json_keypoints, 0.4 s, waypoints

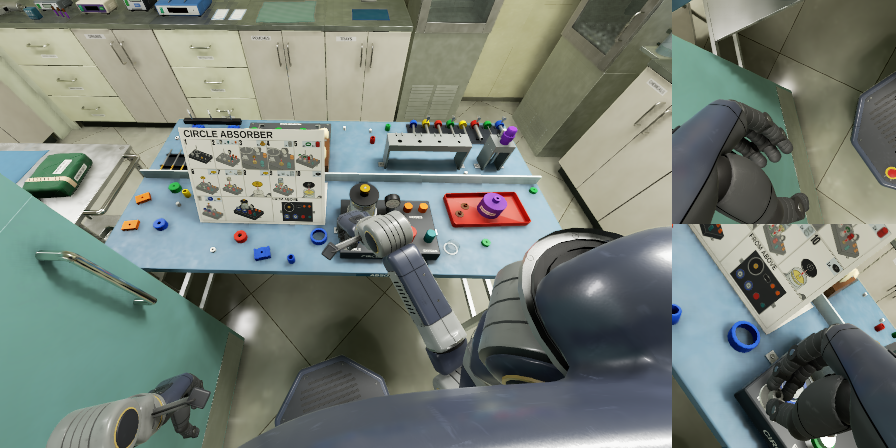R 406 -158 139, 1 0 -100, 100 9 1, 4, tips 16 37 124, 24 57 125, 6 56 125, -10 42 59, -22 40 54. L 152 254 94, -46 0 -89, -89 0 46, 40, tips 15 -19 124, 21 -74 125, 4 -74 126, -12 -75 122, -27 -77 109. Base. Head -18 56. Camera 89 -19 738, 53 -18 -83, -31 -95 0
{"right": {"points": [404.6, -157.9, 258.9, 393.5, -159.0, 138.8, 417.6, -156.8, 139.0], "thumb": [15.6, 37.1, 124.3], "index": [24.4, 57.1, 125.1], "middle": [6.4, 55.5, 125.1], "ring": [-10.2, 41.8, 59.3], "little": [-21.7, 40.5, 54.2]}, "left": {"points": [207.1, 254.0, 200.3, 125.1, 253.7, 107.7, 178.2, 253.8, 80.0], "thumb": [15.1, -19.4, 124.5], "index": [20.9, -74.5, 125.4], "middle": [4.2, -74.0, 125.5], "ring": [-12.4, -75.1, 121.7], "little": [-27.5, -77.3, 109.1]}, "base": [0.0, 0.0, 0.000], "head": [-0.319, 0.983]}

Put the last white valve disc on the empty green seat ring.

{"right": {"points": [413.1, -159.3, 255.4, 403.2, -160.0, 135.4, 423.1, -158.2, 135.4], "thumb": [15.7, 42.1, 122.8], "index": [23.7, 54.4, 124.3], "middle": [6.2, 53.5, 124.6], "ring": [-10.5, 41.2, 59.5], "little": [-21.1, 40.5, 55.0]}, "left": {"points": [215.3, 252.7, 199.0, 132.5, 252.5, 107.1, 185.7, 252.6, 78.9], "thumb": [15.3, -18.8, 124.6], "index": [20.9, -73.9, 125.9], "little": [-27.4, -77.2, 109.1]}, "base": [62.5, -21.2, -0.186]}
